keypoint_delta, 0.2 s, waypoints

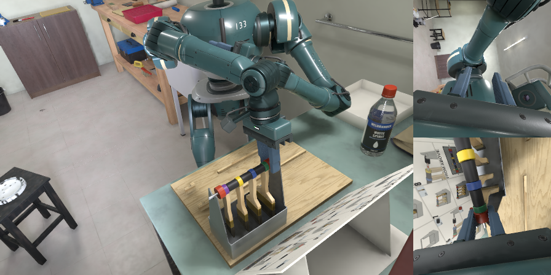R 90 467 485, 7 98 -16, -52 17 84, 23. L -25 312 821, -83 -23 51, 34 -93 13, 41. Base. Camera 1433, -8 61 79, 99 13 0

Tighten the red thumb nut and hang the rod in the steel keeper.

R500504499488504521511496483 L500499500 B500500500
